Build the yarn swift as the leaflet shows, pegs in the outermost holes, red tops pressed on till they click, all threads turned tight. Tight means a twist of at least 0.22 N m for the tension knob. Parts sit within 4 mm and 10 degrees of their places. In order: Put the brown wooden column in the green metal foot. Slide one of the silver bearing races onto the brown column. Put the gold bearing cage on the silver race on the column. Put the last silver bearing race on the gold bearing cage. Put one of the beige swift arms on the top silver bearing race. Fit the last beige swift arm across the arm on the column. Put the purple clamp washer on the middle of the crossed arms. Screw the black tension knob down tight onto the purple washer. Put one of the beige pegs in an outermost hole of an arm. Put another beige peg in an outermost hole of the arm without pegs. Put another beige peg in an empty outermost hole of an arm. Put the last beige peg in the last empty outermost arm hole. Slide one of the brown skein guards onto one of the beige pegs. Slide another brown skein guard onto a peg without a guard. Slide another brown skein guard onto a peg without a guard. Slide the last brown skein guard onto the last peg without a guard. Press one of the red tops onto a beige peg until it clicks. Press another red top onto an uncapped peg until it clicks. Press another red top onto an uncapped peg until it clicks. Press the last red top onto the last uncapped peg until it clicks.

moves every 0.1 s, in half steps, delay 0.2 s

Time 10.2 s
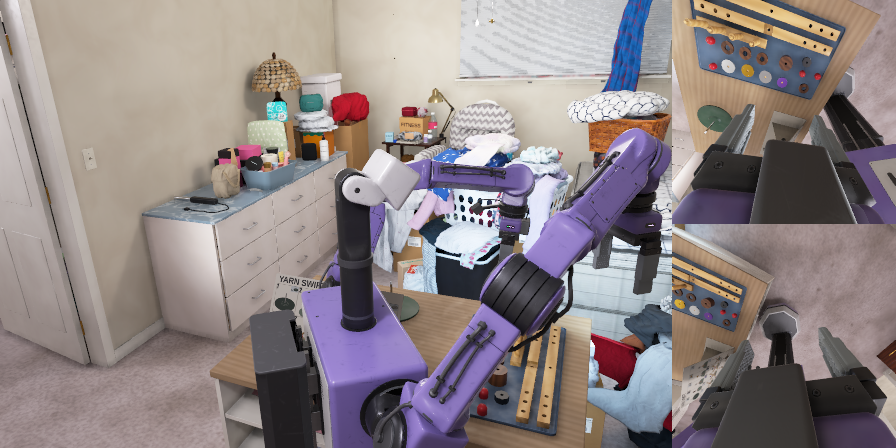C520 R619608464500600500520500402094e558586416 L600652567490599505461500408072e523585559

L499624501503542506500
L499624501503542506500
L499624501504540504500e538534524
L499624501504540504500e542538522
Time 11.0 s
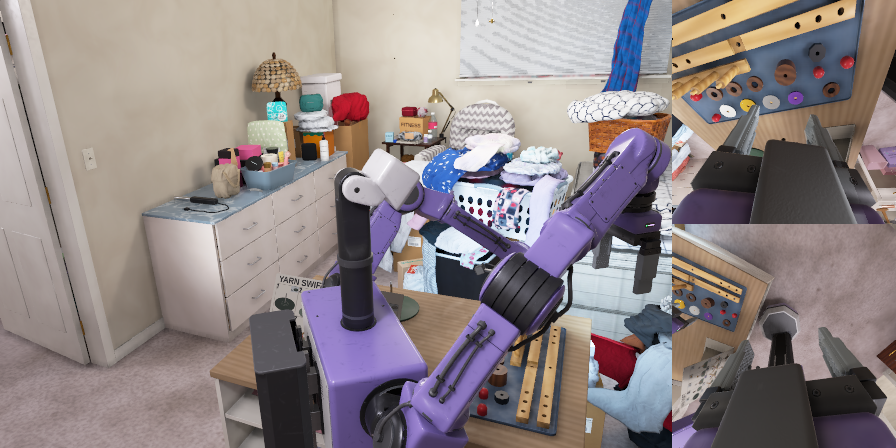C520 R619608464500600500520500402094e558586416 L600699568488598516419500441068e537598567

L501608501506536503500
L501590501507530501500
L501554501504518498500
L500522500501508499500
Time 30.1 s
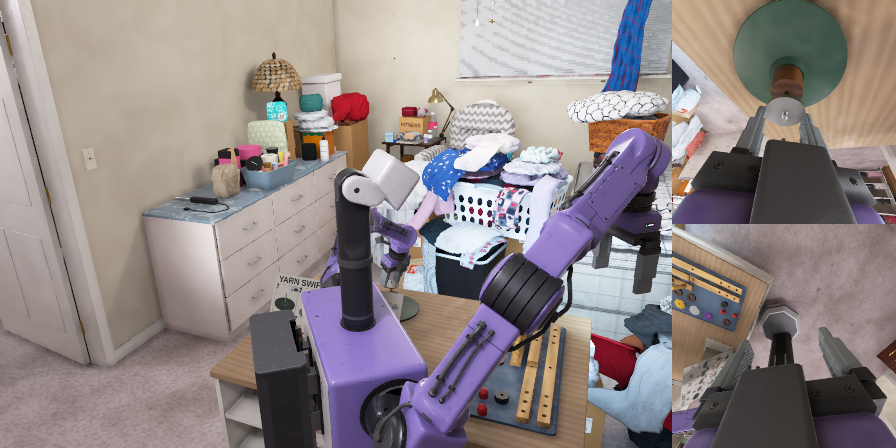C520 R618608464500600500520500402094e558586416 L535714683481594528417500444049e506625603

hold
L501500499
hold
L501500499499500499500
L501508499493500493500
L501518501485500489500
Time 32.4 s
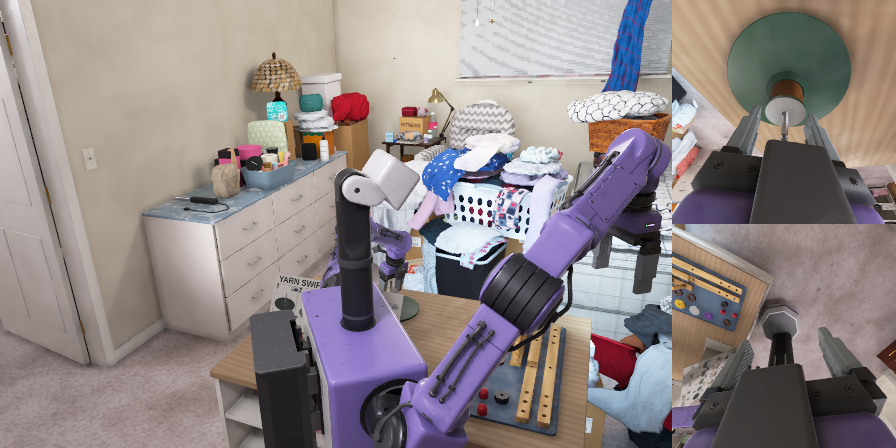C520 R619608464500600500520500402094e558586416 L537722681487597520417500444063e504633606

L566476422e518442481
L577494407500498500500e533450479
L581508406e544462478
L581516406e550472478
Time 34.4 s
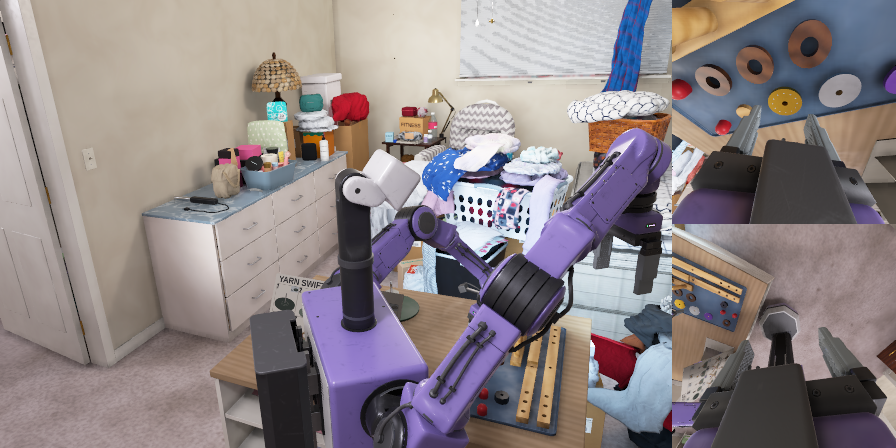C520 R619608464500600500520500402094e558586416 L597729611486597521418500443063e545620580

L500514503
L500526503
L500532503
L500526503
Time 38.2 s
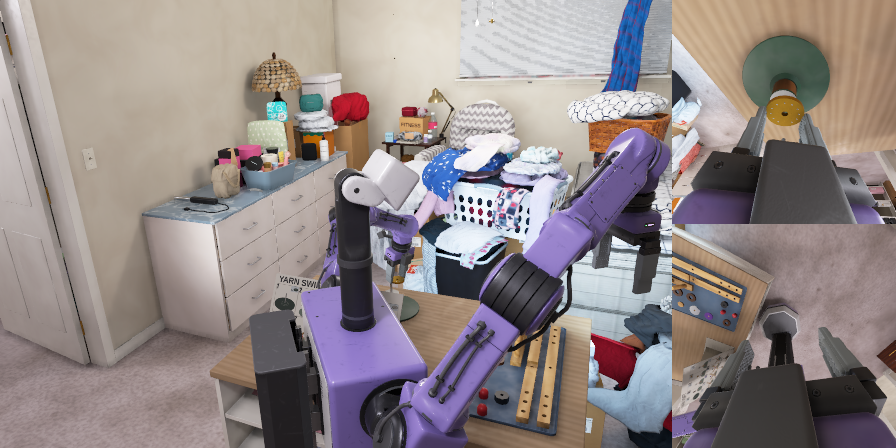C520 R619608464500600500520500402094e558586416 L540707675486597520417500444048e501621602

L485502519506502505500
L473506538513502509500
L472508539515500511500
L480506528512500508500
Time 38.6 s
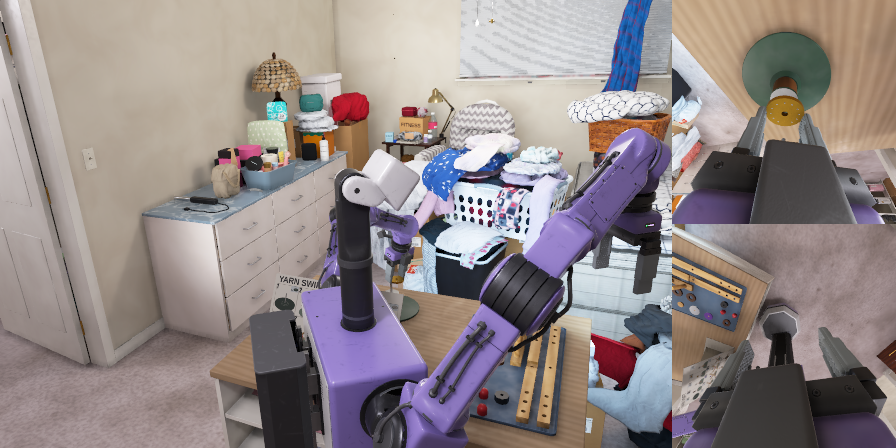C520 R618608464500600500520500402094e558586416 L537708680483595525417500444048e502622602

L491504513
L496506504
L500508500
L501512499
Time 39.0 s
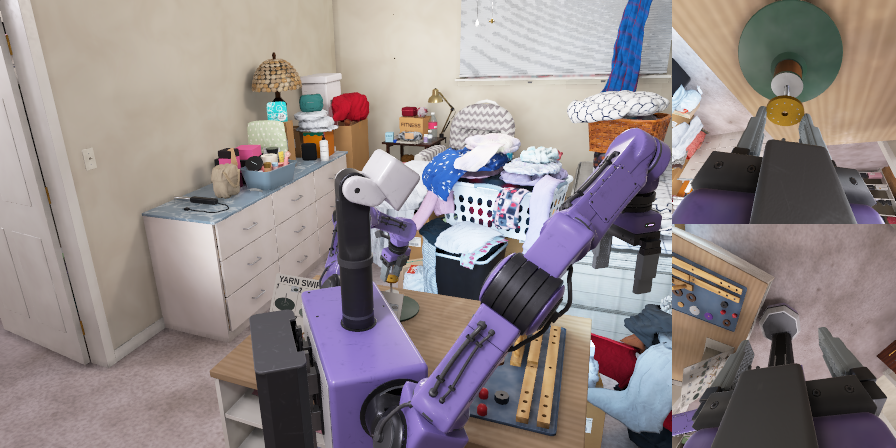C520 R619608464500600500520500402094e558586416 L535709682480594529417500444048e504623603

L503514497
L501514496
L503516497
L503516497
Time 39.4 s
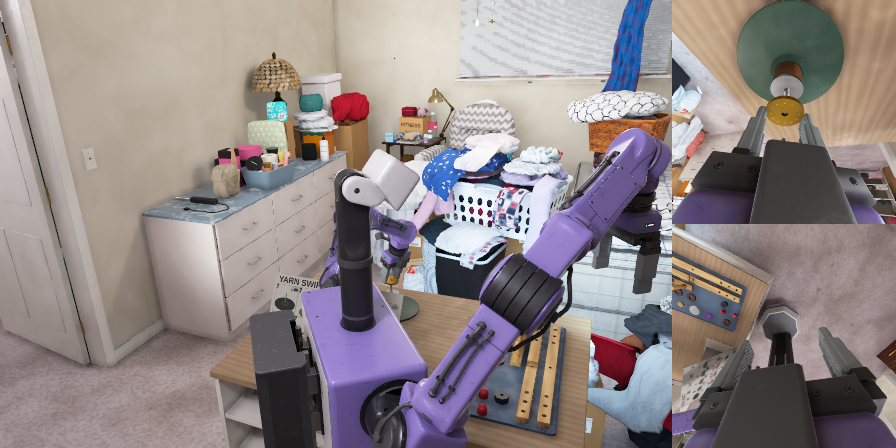C520 R618608464500600500520500402094e558586416 L535711682480594529417500444048e504624603

L503514497
L503510497
L503506497497500497500
L501506499494500495500
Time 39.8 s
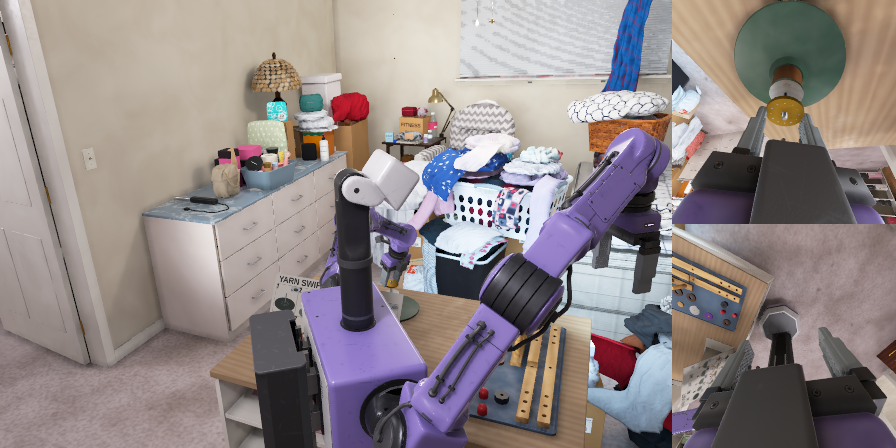C520 R618608464500600500520500402094e558586416 L535714682480594529417500444047e505625603

hold
hold
hold
L501498499
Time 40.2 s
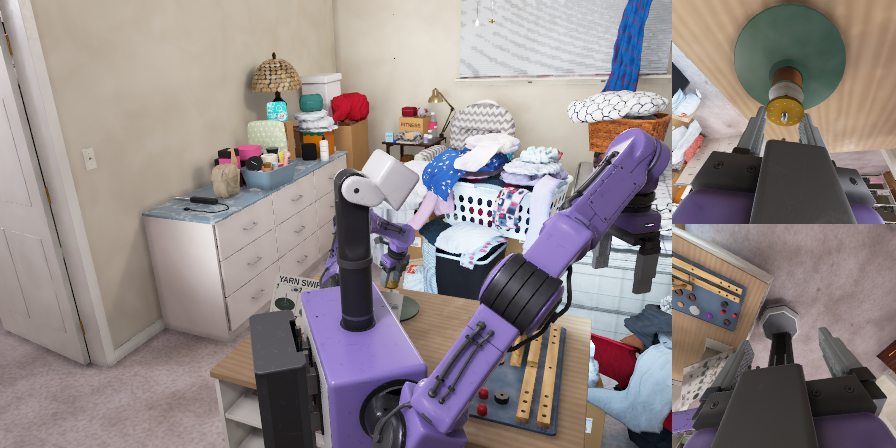C520 R618608464500600500520500402094e558586416 L535715682482595526417500444047e504626604

hold
L501500499499500499500
L503506500493500496500
L501516501488500492500
L500532500490500491500
L500542500
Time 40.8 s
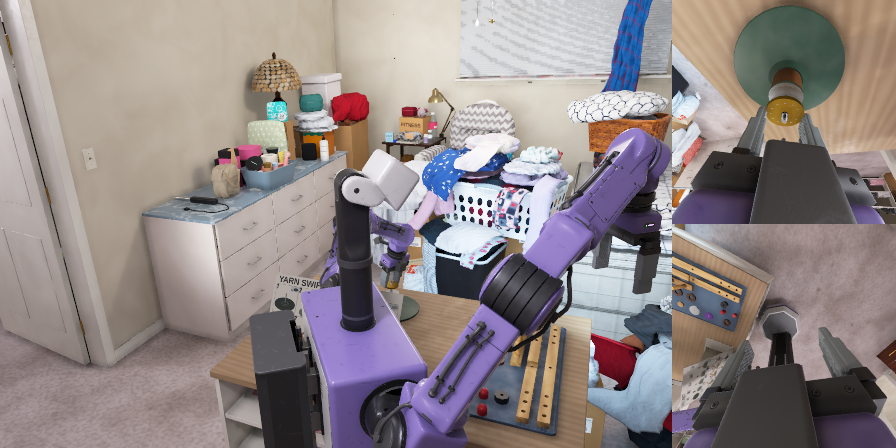C520 R618608464500600500520500402094e558586416 L535716682484596523417500444047e503629605

L500534500499500499500
L500516500
L500504500
hold
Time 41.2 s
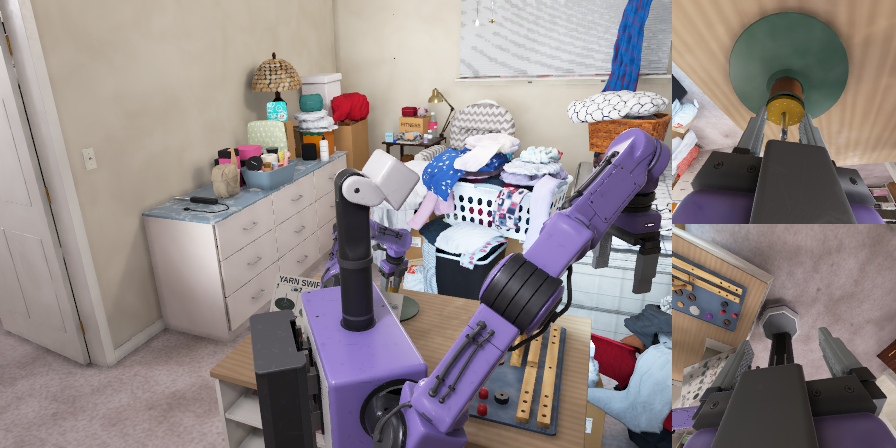C520 R619608464500600500520500402094e558586416 L535722682486597520417500444047e504633606

hold
hold
L500500500500500500514
hold
hold
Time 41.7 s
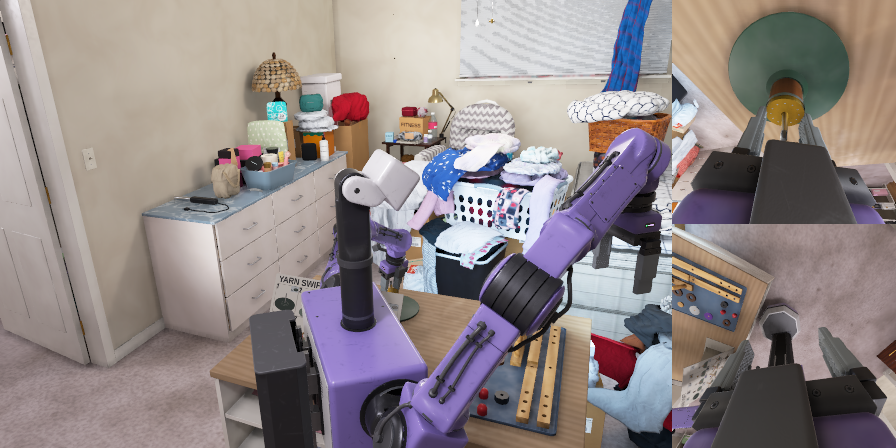C520 R619608464500600500520500402094e558586416 L535722682486597520417500444050e504633606

hold
L507492490
L516478474
L532468450
L545470424e499438483
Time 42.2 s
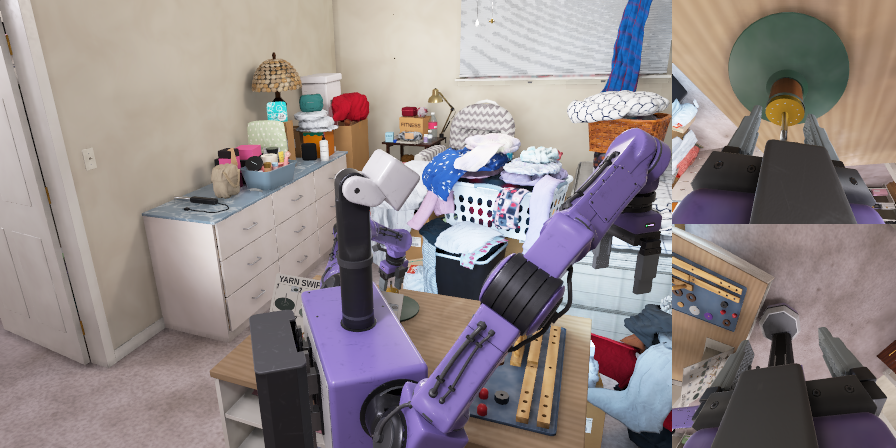C520 R619608464500600500520500402094e558586416 L536721681487597520417500444061e503631605

L554484406e509438478
L558500398499498501500e522446476
L559512397499498501503e533456476
L562518397e539464476
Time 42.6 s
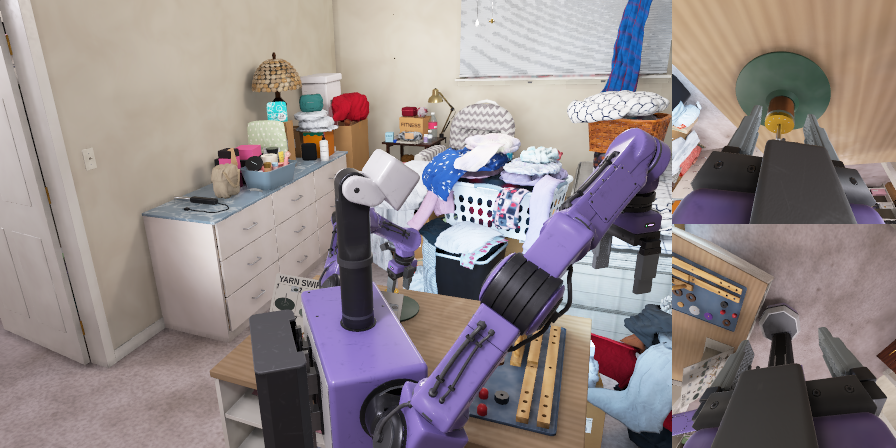C520 R618608464500600500520500402094e558586416 L544717667487597521417501444061e505619601

L560520395
L563518395
L560518395500500500506
L563518395
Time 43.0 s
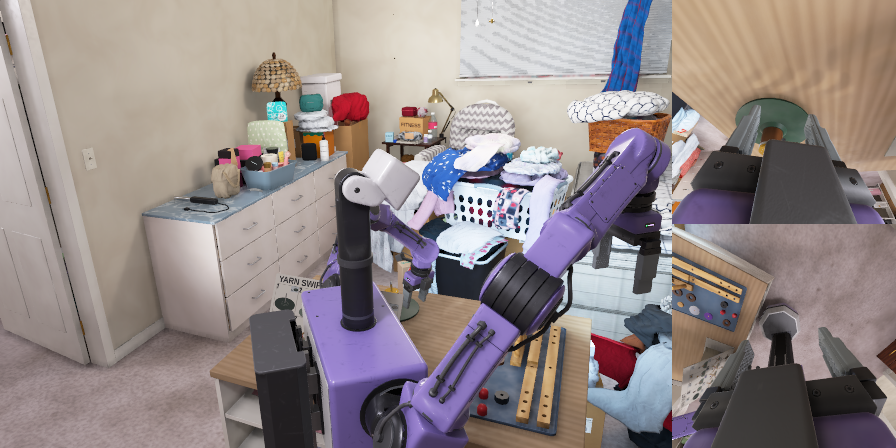C520 R619608464500600500520500402094e558586416 L557721645486597521417500444064e513613596

L562518397e552486469
L562518397
L562518397499498499500
L560518395
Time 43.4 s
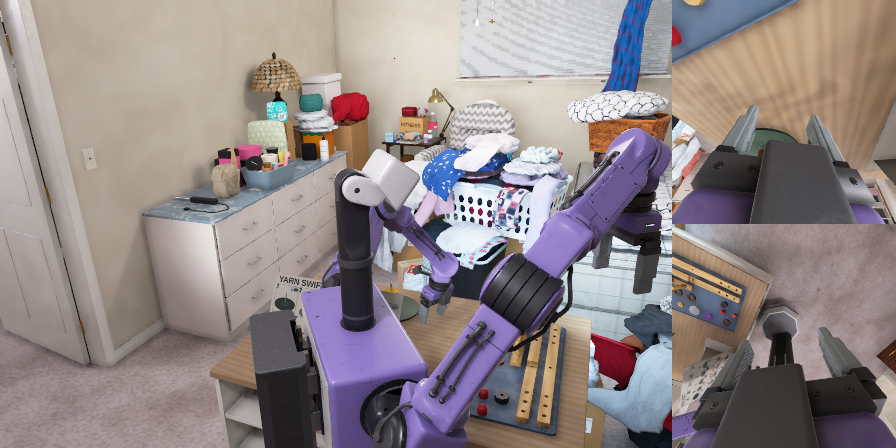C520 R619608464500600500520500402094e558586416 L567724628486597521418500443070e524610590

L560516395
L560518395
L557516405
L549514417
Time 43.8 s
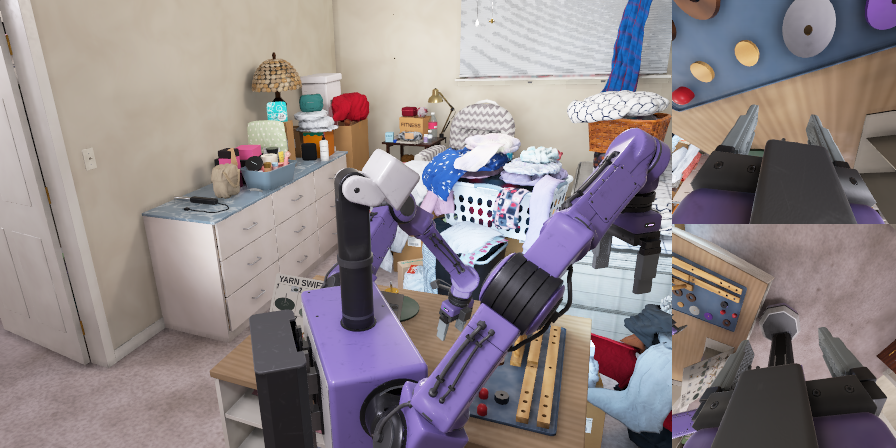C520 R619608464500600500520500402094e558586416 L579727608486597521418500443070e537609581

L534510442
L517506470
hold
hold
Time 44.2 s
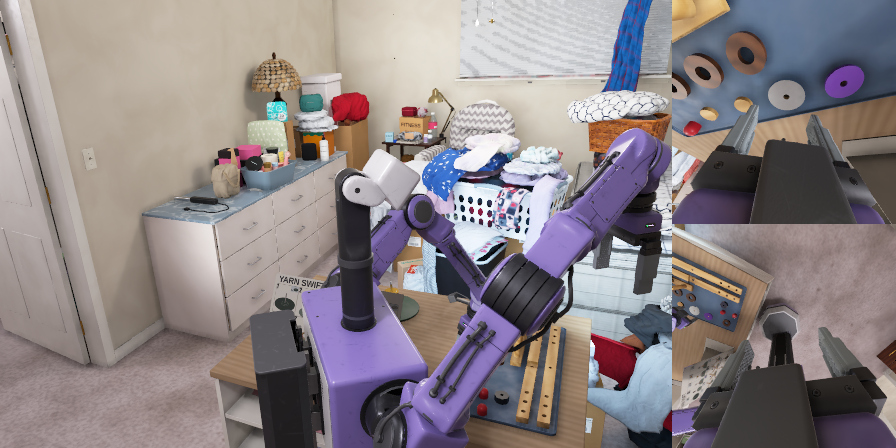C520 R619608464500600500520500402094e558586416 L587730594486597521418500443070e544610574

hold
hold
L501512501
L501526501
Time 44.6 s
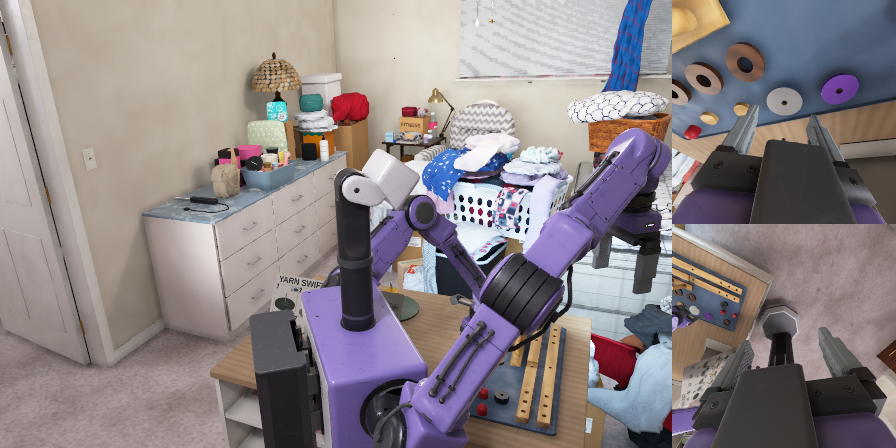C520 R618608464500600500520500402094e558586416 L587730594486597521418500443070e543610574

L500532503e509524511
L501528501e508520510
L500518500e505514507
L500510500e504508501
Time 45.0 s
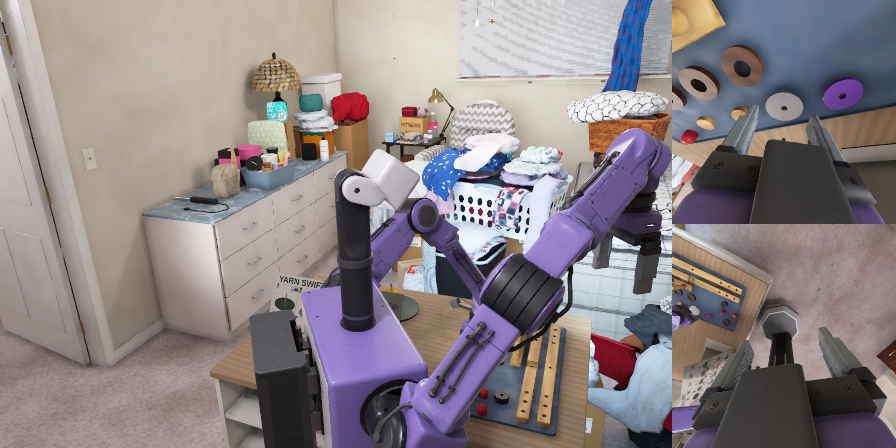C520 R619608464500600500520500402094e558586416 L587734594486597521418500443070e545614576

Le500502500
hold
hold
L499500501500500500470
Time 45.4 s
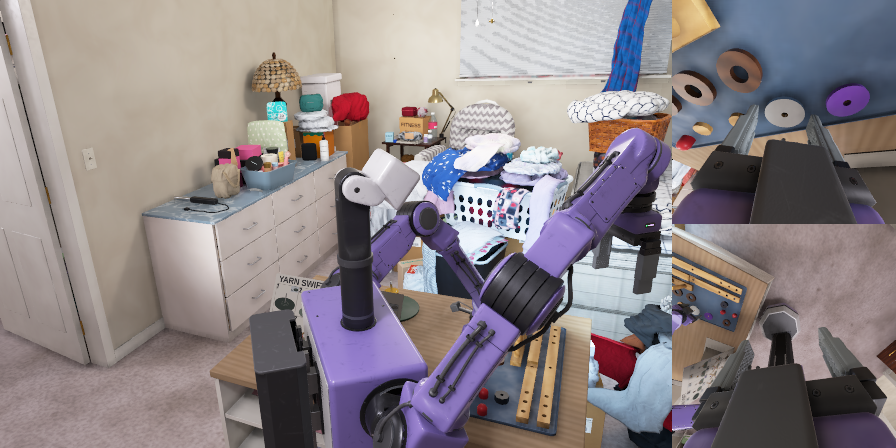C520 R619608464500600500520500402094e558586416 L587736594486597521418500443070e546615576

hold
hold
hold
hold
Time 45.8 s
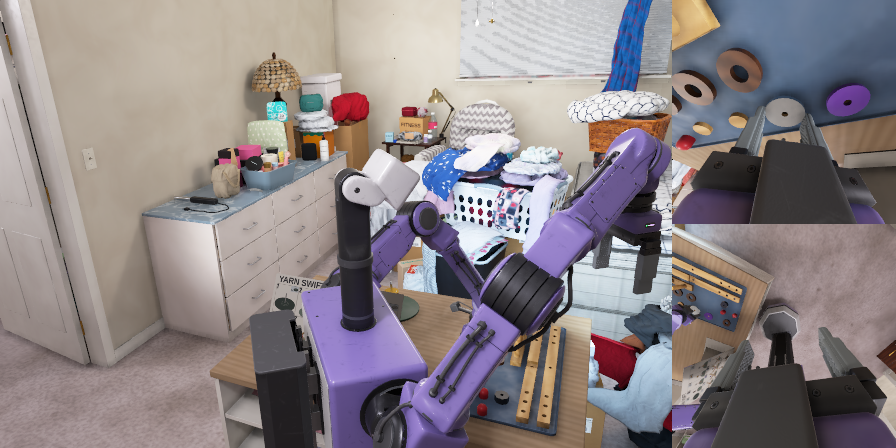C520 R619608464500600500520500402094e558586416 L587736594486597521418500443049e546615576

hold
L488486519
L476472541
L459460568
L447456587
L439460599
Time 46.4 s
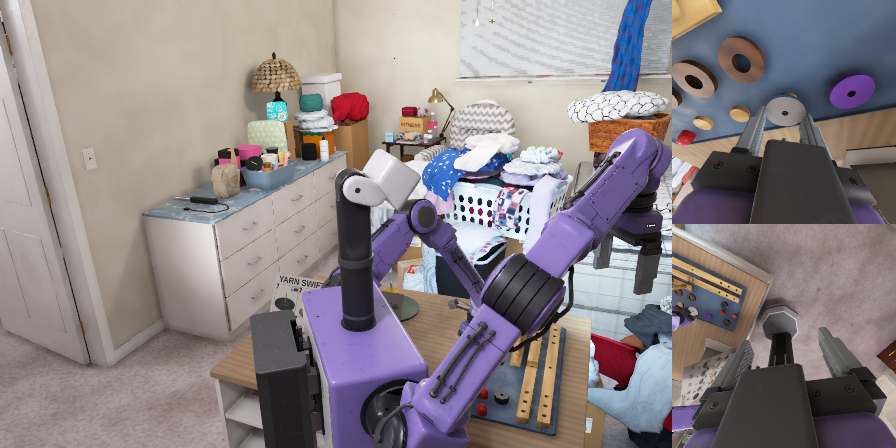C520 R619608464500600500520500402094e558586416 L585733599486597520418500443049e541612579

L437464605
L437466605
L438466606
L438466603
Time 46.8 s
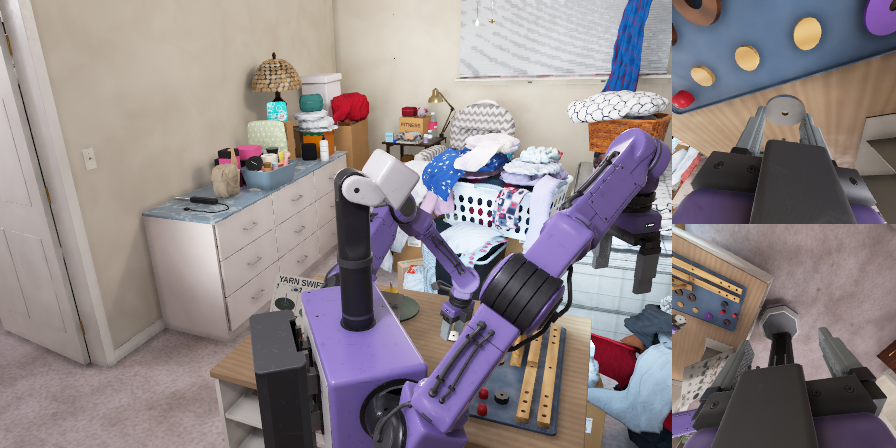C520 R618608464500600500520500402094e558586416 L573726618486597520418500443049e527609588

L437466605500502500500e429510536
L437464605e431514534
L438466606e440518530
L438466606e450520525
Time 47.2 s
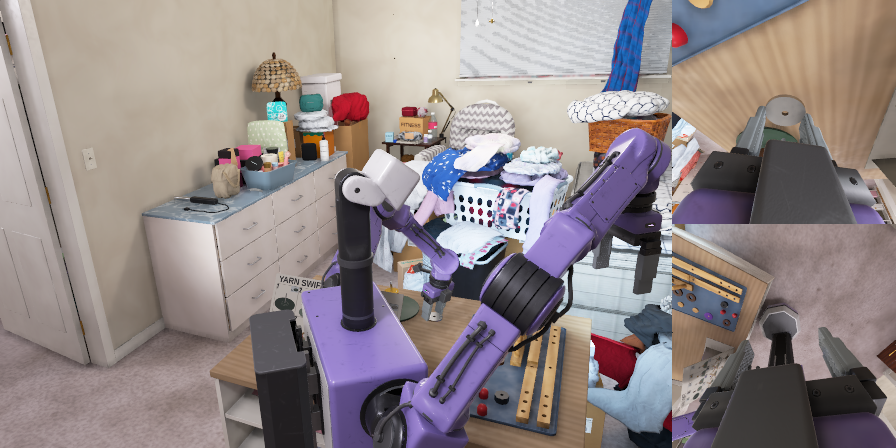C520 R619608464500600500520500402094e558586416 L562719638487597520418500443049e514611595

L437466605e457524523
L437464605e461528522
L439466602e467532521
L446470592e477534519
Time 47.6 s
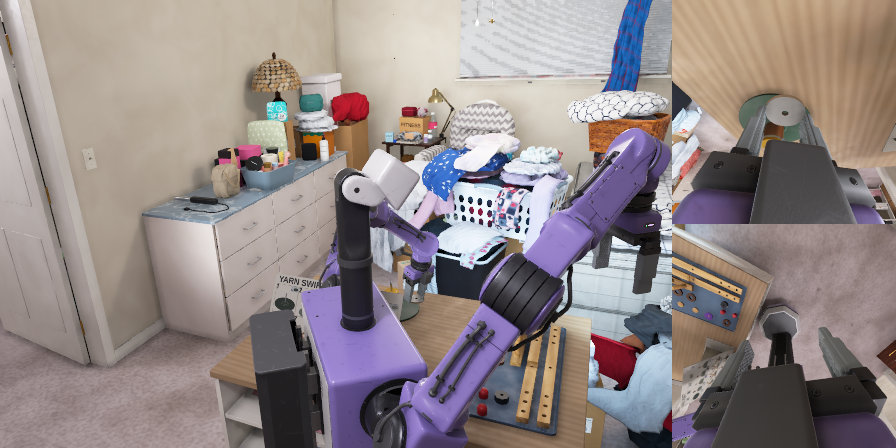C520 R619608464500600500520500402094e558586416 L550713658487597520417500444049e505615599

L455474576e485532516
L472484545
L488490519
hold
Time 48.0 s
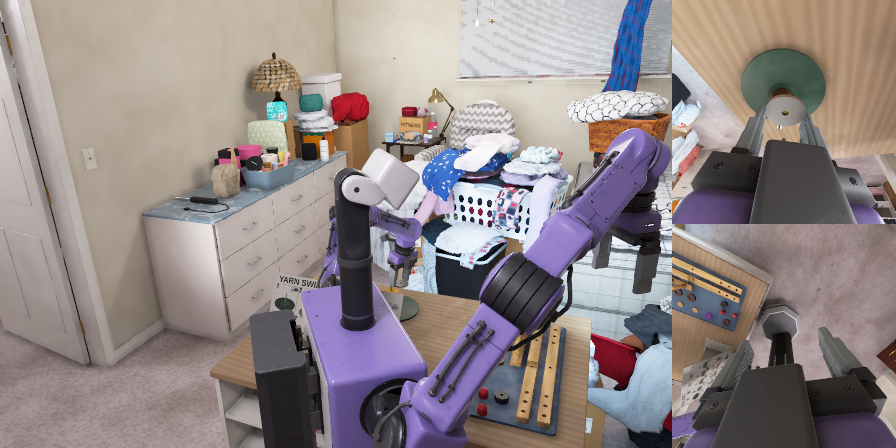C520 R618608464500600500520500402094e558586416 L540708675487597520417500444049e501621602

hold
hold
hold
hold
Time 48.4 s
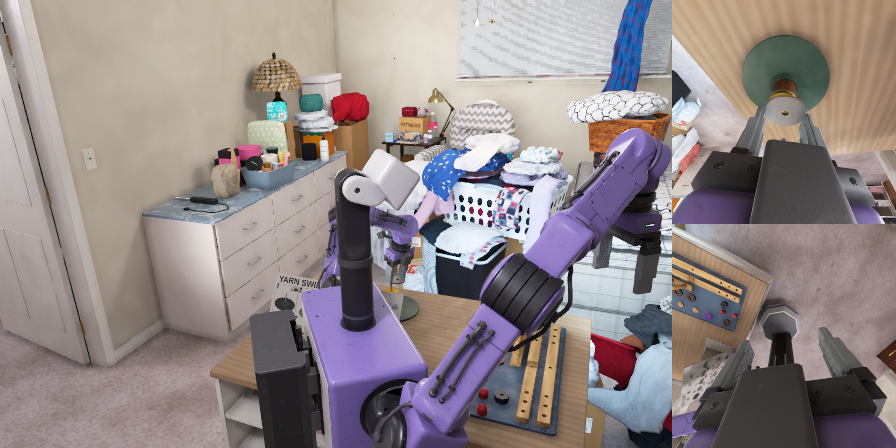C520 R619608464500600500520500402094e558586416 L540707676486597520417500444049e501621602

L487504520507502507500
L473506538516502512500
L474506541516500512500
L481504529512500508500
L489506515
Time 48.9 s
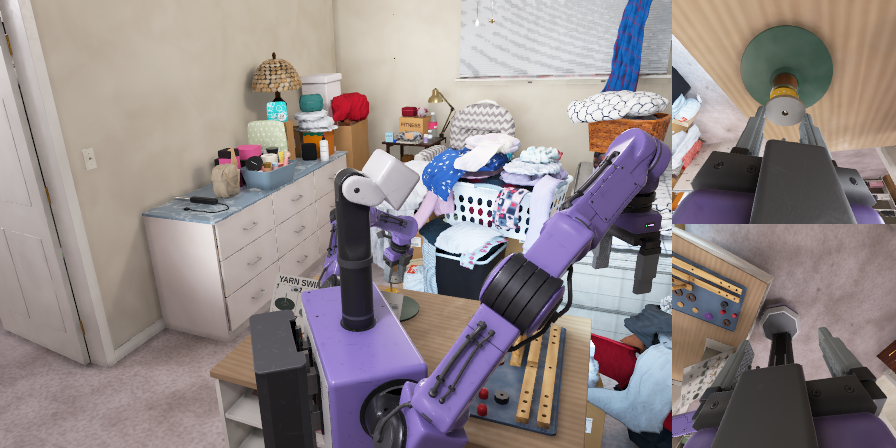C520 R619608464500600500520500402094e558586416 L537708680482595526417499444049e503622603

L495508506504500501500
L499510499
L500510497
L501512496
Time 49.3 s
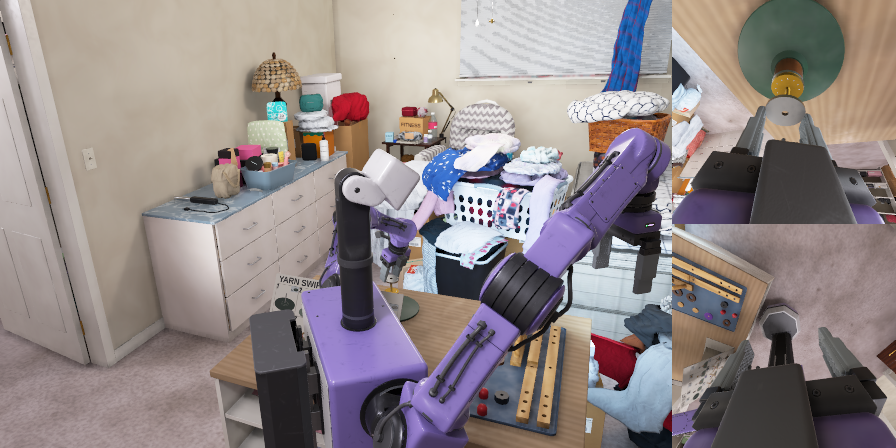C520 R619608464500600500520500402094e558586416 L535710683480593530417500444049e504623603

L503514497
L503514497
L503514497499500499500
L503512497
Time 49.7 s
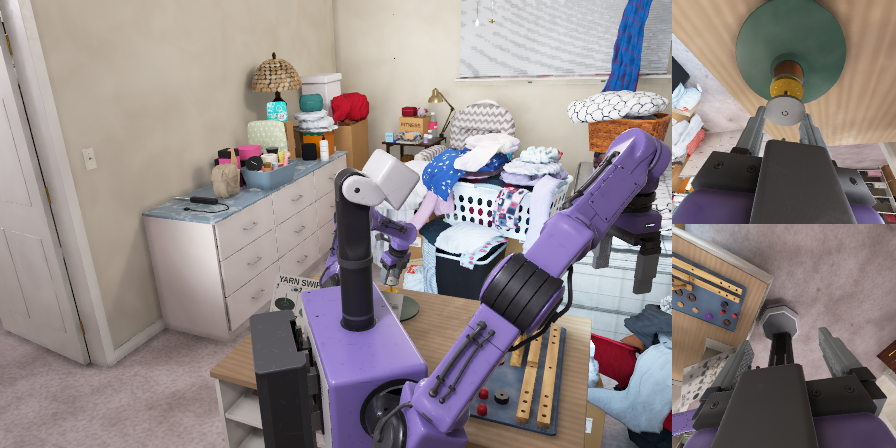C520 R618608464500600500520500402094e558586416 L535712683479593530417500444049e505624603

L503510497
L501508499497500497500
L501506499494500495500
L501504499
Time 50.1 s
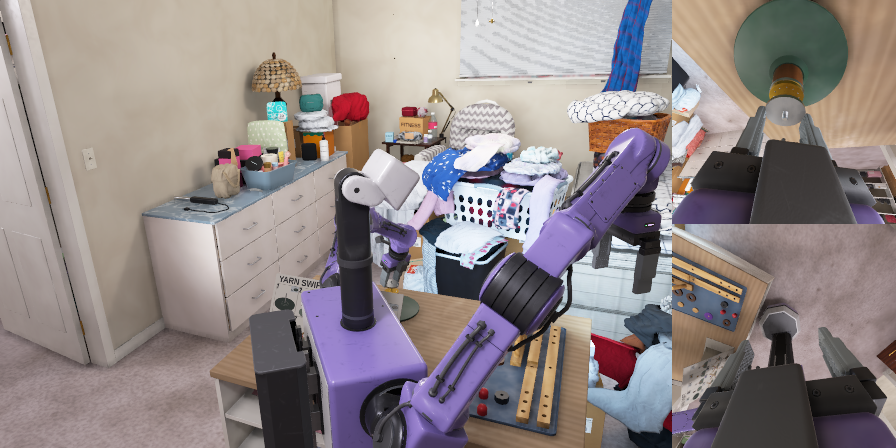C520 R618608464500600500520500402094e558586416 L535714683480593530417500444049e505625604

hold
L501500499499500499500
hold
hold
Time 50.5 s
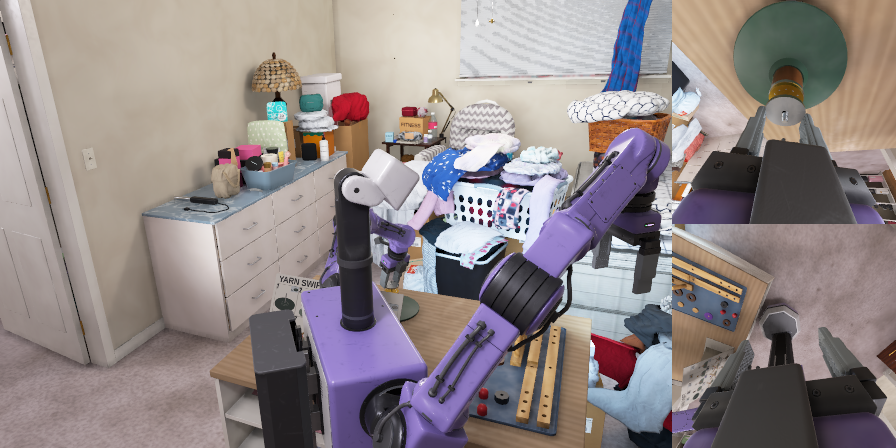C520 R618608464500600500520500402094e558586416 L535715683481594527417500444049e504626604

L501506499491500495500
L500516500487500491500
L500528500487500491500
L501530501
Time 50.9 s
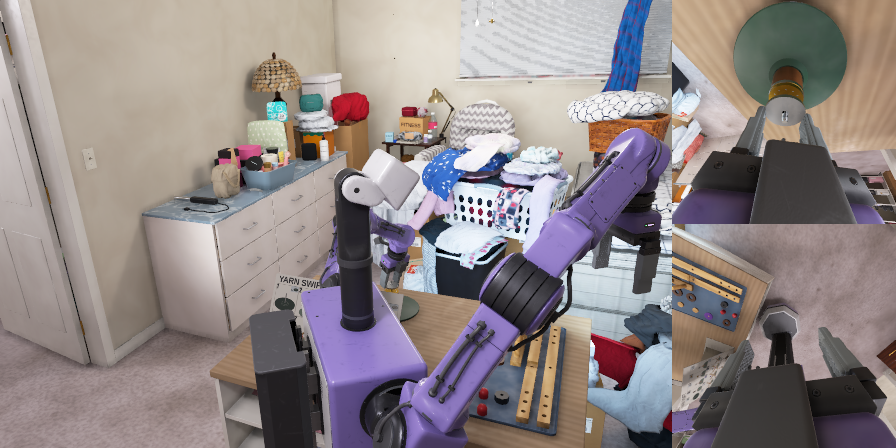C520 R618608464500600500520500402094e558586416 L535715683483596524417500444049e503629605

L500522500
L500512500
hold
hold
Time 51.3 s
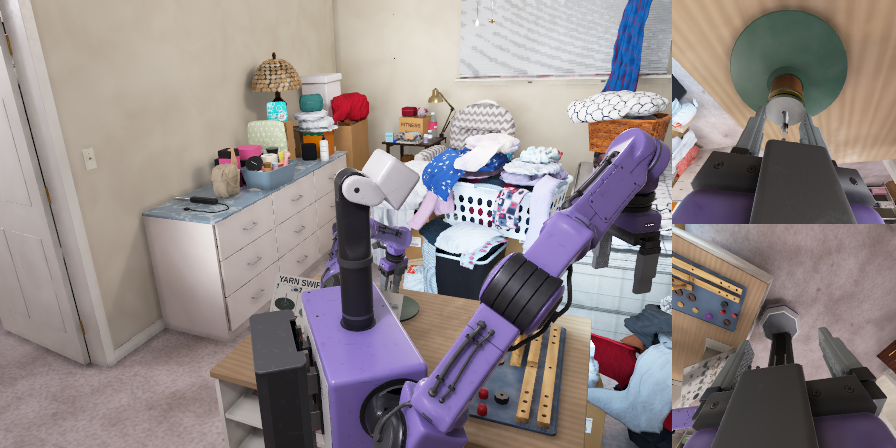C520 R619608464500600500520500402094e558586416 L535720683486597520417500444049e503633606

L500500500
hold
hold
L500500500500500500514
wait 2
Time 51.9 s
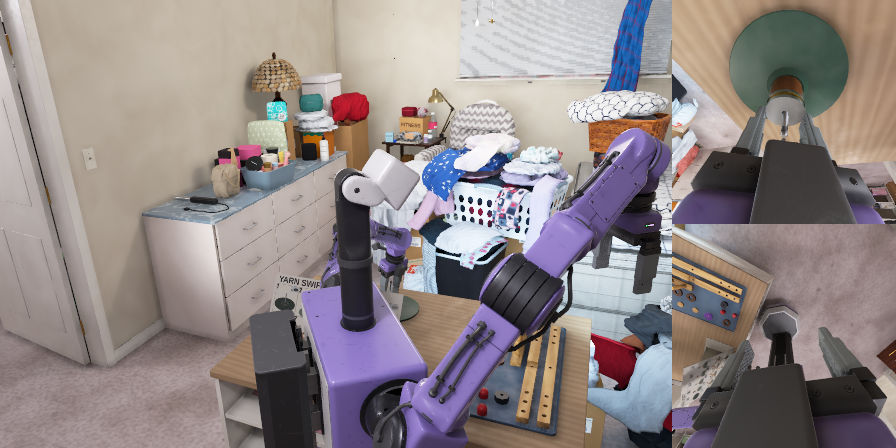C520 R619608464500600500520500402094e558586416 L535721683486597520417500444049e503633606

hold
L507490490500502500500
L519474477500506500500
L539462454500512500500
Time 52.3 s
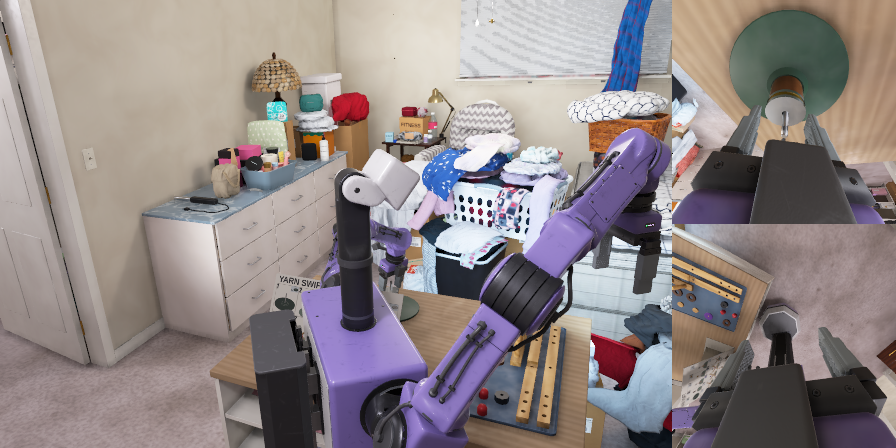C520 R619608464500600500520500402094e558586416 L535721682486597520417500444063e503633606

L558460431500518500500e495438482
L571466413500524500500e500436479
L579476404500526500500e507444477
L581482403500526500500e516452477
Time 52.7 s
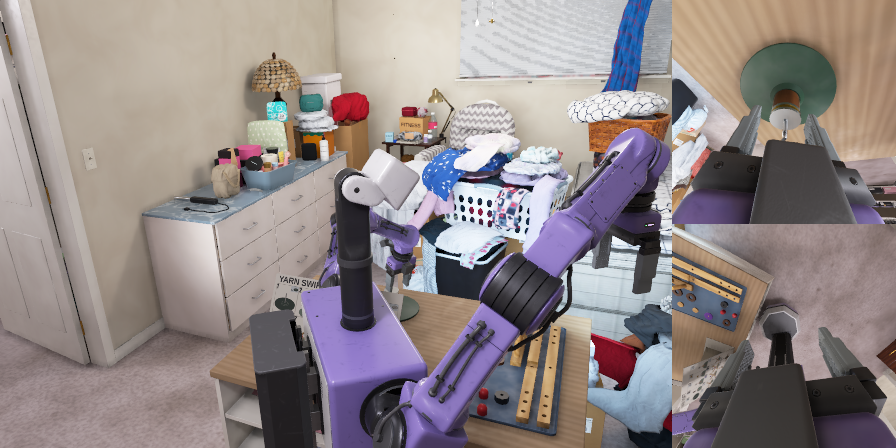C520 R618608464500600500520500402094e558586416 L545714671489597522411500453063e502622603

L582486402499526501500
L582486402499526501494
L582488402497526500500
L582488402499526499494
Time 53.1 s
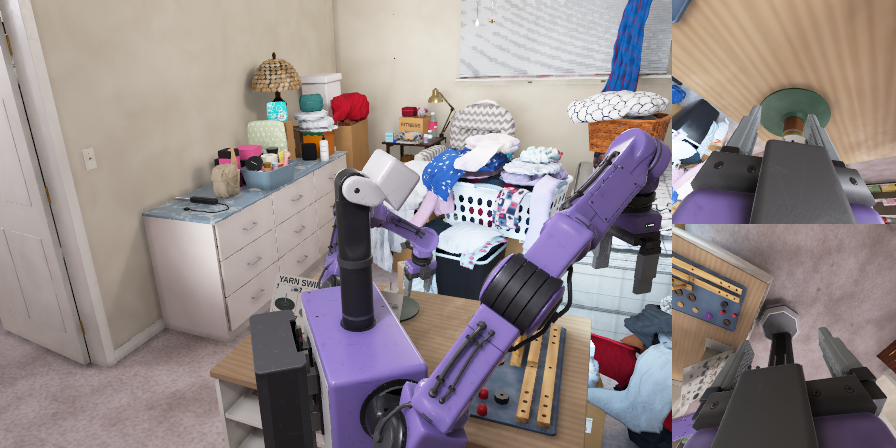C520 R618608464500600500520500402094e558586416 L560711653492597524405500469057e507613598

L582486402499526499500e530478479
L582486402500528500493
L581488403499526499500
L582488402499526499495
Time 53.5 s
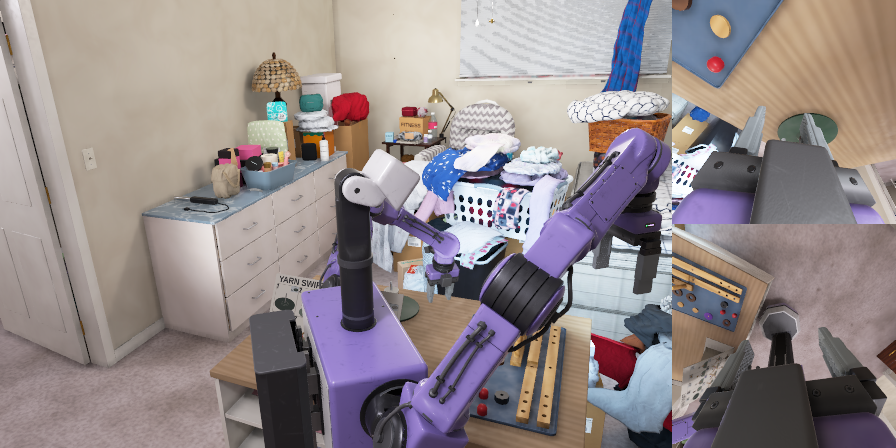C520 R619608464500600500520500402094e558586416 L575708634496597525401500486044e513608593

L582486402499526499500
L582486402500528500500
L581486403500528500500e547496472
L581486403499526499500
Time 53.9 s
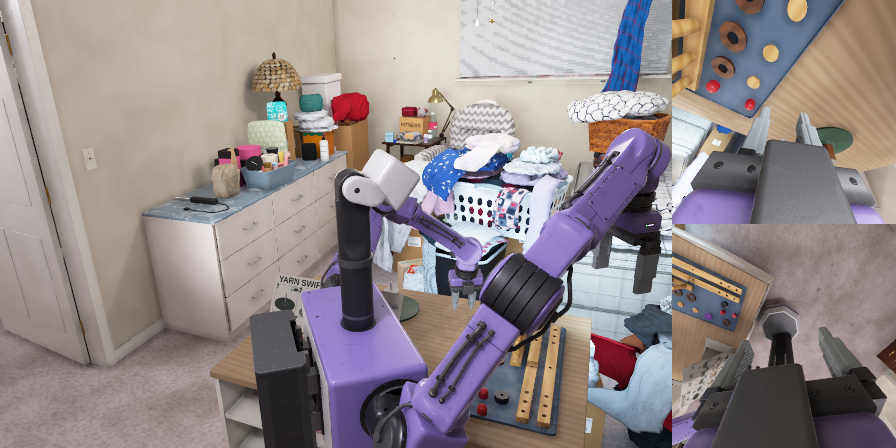C520 R619608464500600500520500402094e558586416 L591706615501597525400500504039e522605587

L581486403499526499500
L582490402499526499500
L582496402500526500500
L578514406499526499500
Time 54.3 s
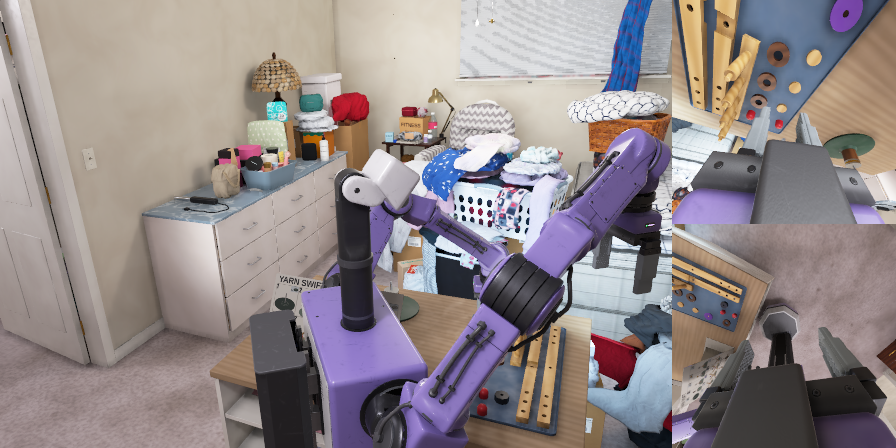C520 R618608464500600500520500402094e558586416 L608703595505597524403500523039e532605580

L570542415499524499500
L559572427499520499500
L550596440500516500500
L539600454500512500500
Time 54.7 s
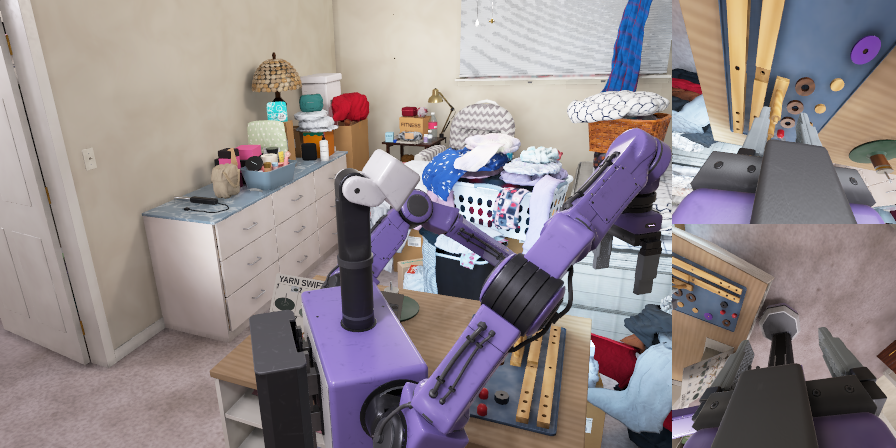C520 R619608464500600500520500402094e558586416 L619710580508597523407500536039e545610573

L531592466499510499500e546562482
L520566478500506497500e529548492
L509536490e514526497
hold
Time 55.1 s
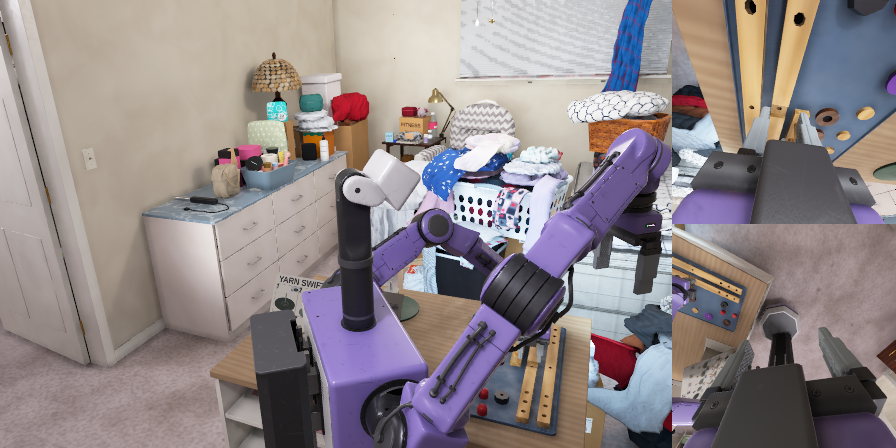C520 R619608464500600500520500402094e558586416 L625727572509597522409499542039e554622568

hold
hold
hold
hold
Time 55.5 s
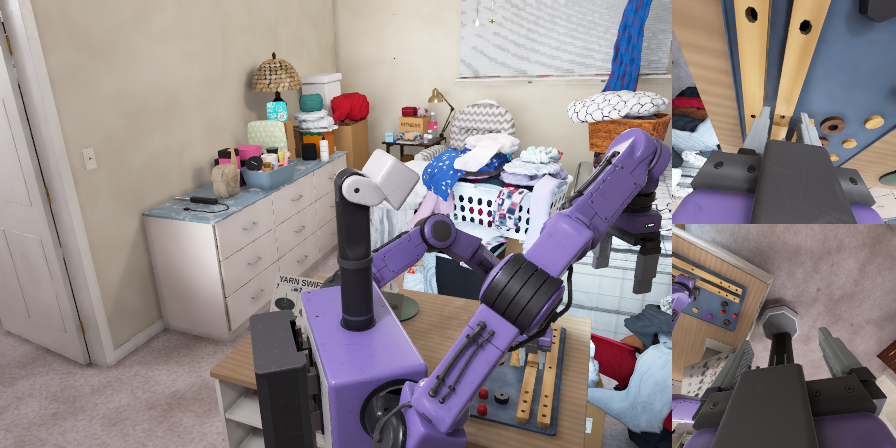C520 R619608464500600500520500402094e558586416 L626728572510597522409500542039e555623568

L497514503
L497528503
L497542503500502500500
L500544500
L500534500
